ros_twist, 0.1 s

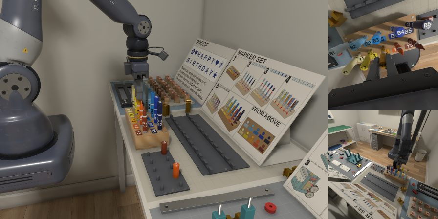R 398 129 143, 0 -1 -100, 0 -100 1, 16. Base. Camera 247 -653 441, 27 87 -41, 96 -29 2

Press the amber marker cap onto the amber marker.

twist: {linear: {x: -0.003, y: 0.002, z: -0.049}, angular: {x: 0.00, y: 0.00, z: 0.00}}
gripper: {position: 0.000}
cmd_vel: {linear: {x: 0.000, y: 0.000}, angular: {z: 0.00}}
